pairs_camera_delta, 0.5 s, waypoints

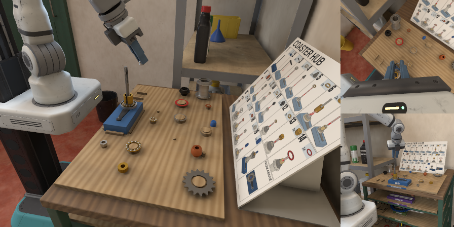R -83 -161 601, 40 61 69, 54 45 -71, 14. Camera 1241, 4 -85 -52

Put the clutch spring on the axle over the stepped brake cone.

position x=-45 y=+1 z=-7 rotation rx=+0.0 ry=-0.8 rz=-0.1 grip=-4
